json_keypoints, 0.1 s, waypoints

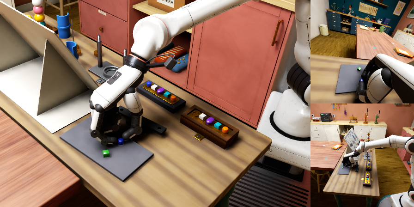R 546 -410 801, 21 26 -94, 77 -63 -1, 4, tips 25 48 155, 25 85 157, 9 61 105, -14 57 93, -31 55 85. Camera 1126 -75 1448, -73 -31 -61, -43 90 6
{"arm": {"points": [521.2, -441.8, 914.3, 537.0, -402.8, 801.3, 555.4, -417.8, 801.2], "thumb": [24.7, 48.1, 154.7], "index": [25.2, 85.0, 156.7], "middle": [9.3, 61.3, 105.1], "ring": [-14.0, 57.1, 93.4], "little": [-30.7, 55.3, 84.5]}}

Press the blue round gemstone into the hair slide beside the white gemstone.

{"arm": {"points": [521.4, -442.0, 914.2, 538.2, -403.9, 801.2, 554.3, -416.8, 801.1], "thumb": [24.2, 51.4, 154.8], "index": [26.1, 78.6, 156.8], "middle": [9.2, 61.4, 105.3], "ring": [-14.1, 57.2, 93.5], "little": [-30.4, 55.2, 84.5]}}
